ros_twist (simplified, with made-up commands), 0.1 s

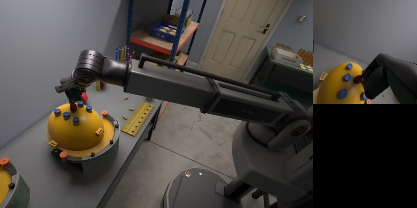R 793 307 321, 1 0 -100, 94 -33 1, 0, tips 21 45 80, 18 50 119, 6 36 87, -9 32 78, -20 32 71. Base. Camera 395 671 782, 18 -74 -65, -91 -38 18

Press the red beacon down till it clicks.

twist: {linear: {x: 0.000, y: 0.000, z: 0.000}, angular: {x: 0.00, y: 0.00, z: 0.00}}
gripper: {position: 0.000}
thumb: {thumb_x: 0.000, thumb_y: 0.000, thumb_z: 0.000}
index: {index_x: 0.000, index_y: 0.000, index_z: 0.000}
middle: {middle_x: 0.000, middle_y: 0.000, middle_z: 0.000}
ring: {ring_x: 0.000, ring_y: 0.000, ring_z: 0.000}
little: {little_x: 0.000, little_y: 0.000, little_z: 0.000}
cmd_vel: {linear: {x: 0.000, y: 0.000}, angular: {z: 0.00}}
